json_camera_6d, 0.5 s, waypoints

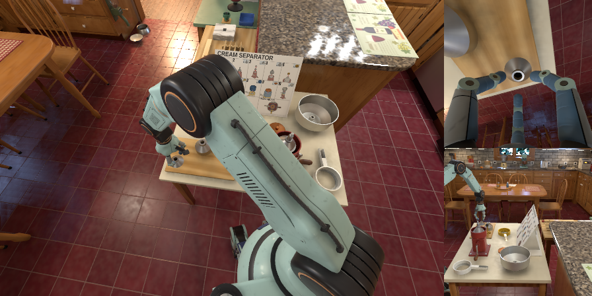R -217 35 799, 0 47 88, -84 48 -26, 48, tips 0 -32 146, 28 16 147, -28 16 147. Base. Camera 795, 0 -47 -88
{"arm": {"position": [-0.217, 0.035, 0.799], "rotation": [0.542, 0.741, -0.395, -0.840, 0.477, -0.258], "gripper": 0.048, "thumb": [0.000, -0.032, 0.146], "index": [0.028, 0.016, 0.147], "middle": [-0.028, 0.016, 0.147]}, "base": [0.000, 0.000, 0.000]}

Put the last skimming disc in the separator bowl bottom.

{"arm": {"position": [-0.217, 0.049, 0.827], "rotation": [0.542, 0.741, -0.395, -0.840, 0.477, -0.258], "gripper": 0.029, "thumb": [0.000, -0.022, 0.146], "index": [0.020, 0.011, 0.147], "middle": [-0.019, 0.011, 0.147]}, "base": [0.000, 0.000, 0.000]}
